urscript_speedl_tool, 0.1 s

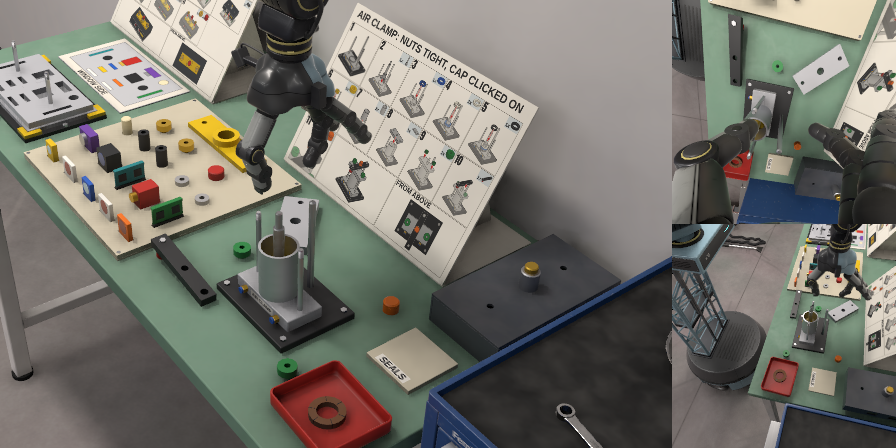R -40 786 1195, -1 100 0, 70 1 71, 67, tips 0 -47 176, 30 120 161, 0 44 178, -30 125 157. Base. Camera 981, 2 60 80, 100 -4 0

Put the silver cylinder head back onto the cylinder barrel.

speedl(in_tool([0.126, 0.107, 0.160, 0.03, 0.02, 1.41]), a=5)
rq_move(141)
set_thumb([0.000, 0.000, 0.000])
set_index([0.000, -0.009, 0.008])
set_middle([0.000, 0.000, 0.000])
set_ring([0.000, 0.000, 0.000])
set_base([0.000, 0.000, 0.00])
